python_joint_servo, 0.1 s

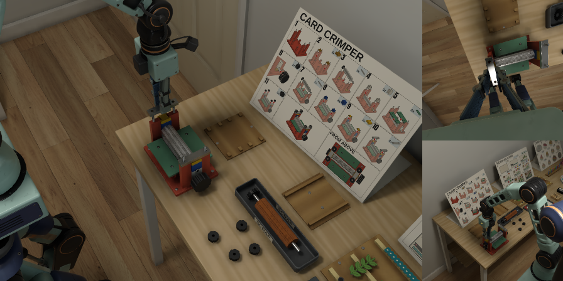R joints -4 20 -2 118 1 42 3, 449 17 161, 1 0 -100, -4 -100 0, 17. Torso joints 376. Base. Camera 63 -766 1104, 35 51 -78, 83 -56 1
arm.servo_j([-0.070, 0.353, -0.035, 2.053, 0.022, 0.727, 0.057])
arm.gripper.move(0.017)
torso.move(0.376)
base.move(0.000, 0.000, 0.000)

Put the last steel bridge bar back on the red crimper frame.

arm.servo_j([-0.068, 0.359, -0.035, 2.058, 0.023, 0.715, 0.055])
arm.gripper.move(0.000)
